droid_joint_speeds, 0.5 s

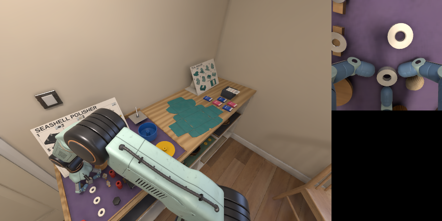R joints -29 51 82 -3 44 -44, 505 285 860, -1 0 -100, 25 97 0, 37, tips 0 -27 133, 23 13 133, -23 13 133. Torso joints 308. Base. Camera 35 155 1570, 58 -50 -64, -65 -76 0

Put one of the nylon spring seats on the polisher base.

[0.00, 0.01, -0.01, 0.00, 0.00, 0.00, 0.80, 0.000, 0.010, 0.000, -0.008, -0.004, -0.001, 0.009, -0.004, -0.001, 0.000, 0.000, 0.000, 0.000]
